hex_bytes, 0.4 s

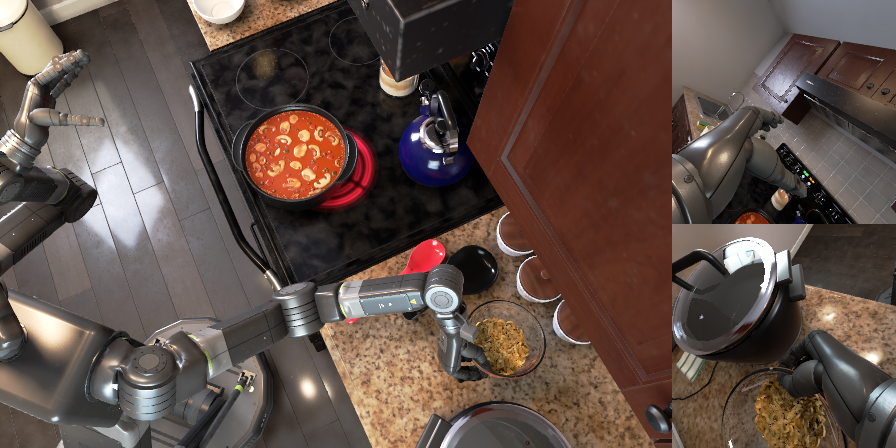R 247 1211 138, 77 57 -28, -59 48 -65, 0, tips 11 41 123, 17 53 125, 5 58 124, -12 62 122, -30 57 110. L -459 818 564, 96 2 28, 26 33 -91, 96, tips 15 12 123, 21 -106 124, 4 -106 125, -13 -107 122, -28 -104 102. Camera 1344, -4 93 36, 100 4 0

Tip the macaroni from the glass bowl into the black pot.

7CB7C178B8637C27E1FF680D8097EB800800800800800800800800800800800800802804806800800800000800800800800800800800800800800800800800800800
